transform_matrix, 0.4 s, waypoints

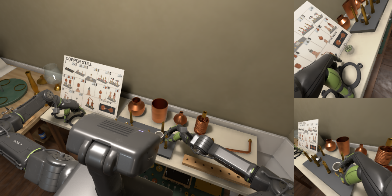R 459 -19 107, -15 69 -71, 97 23 2, 7, tips 15 35 124, 24 57 125, 6 57 125, -10 43 56, -22 42 51. L 438 539 35, 0 1 -100, -84 54 0, 72, tips 15 12 123, 15 -106 124, 6 -44 75, -10 -40 66, -21 -39 60. Base. Camera -141 -159 909, 69 29 -67, 39 -92 1
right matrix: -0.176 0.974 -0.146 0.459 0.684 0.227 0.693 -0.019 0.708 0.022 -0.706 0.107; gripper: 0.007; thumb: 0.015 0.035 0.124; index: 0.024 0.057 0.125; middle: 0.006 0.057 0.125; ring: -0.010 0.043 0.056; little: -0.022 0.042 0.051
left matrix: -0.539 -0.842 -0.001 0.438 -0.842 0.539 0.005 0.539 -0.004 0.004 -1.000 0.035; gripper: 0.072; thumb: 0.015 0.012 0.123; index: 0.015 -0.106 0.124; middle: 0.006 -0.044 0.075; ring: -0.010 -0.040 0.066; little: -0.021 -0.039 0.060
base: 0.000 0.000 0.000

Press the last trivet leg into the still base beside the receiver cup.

right matrix: -0.179 0.973 -0.143 0.458 0.675 0.227 0.702 -0.020 0.716 0.029 -0.698 0.098; gripper: 0.000; thumb: 0.016 0.048 0.119; index: 0.022 0.052 0.123; middle: 0.006 0.049 0.122; little: -0.021 0.041 0.051
left gripper: 0.071; ring: -0.010 -0.040 0.065
